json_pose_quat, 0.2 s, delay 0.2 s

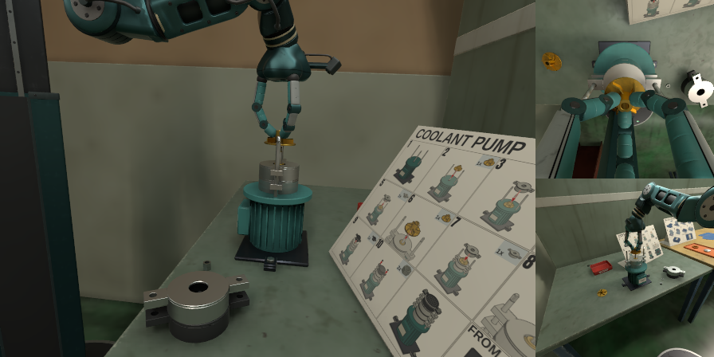R 414 373 244, 1 1 -100, 14 -99 0, 14, tips 0 -15 152, 13 8 152, -13 8 152. Base. Camera 811 -70 287, -67 70 -23, 71 70 5
{"arm": {"position": [0.414, 0.373, 0.244], "rotation": [0.003, -0.998, -0.070, -0.003], "gripper": 0.014, "thumb": [0.000, -0.015, 0.152], "index": [0.013, 0.008, 0.152], "middle": [-0.013, 0.008, 0.152]}, "base": [0.000, 0.000, 0.000]}

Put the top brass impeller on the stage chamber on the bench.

{"arm": {"position": [0.426, 0.351, 0.281], "rotation": [0.001, -1.000, -0.021, -0.002], "gripper": 0.001, "thumb": [0.000, -0.003, 0.146], "index": [-0.002, -0.001, 0.143], "middle": [0.002, -0.002, 0.143]}}
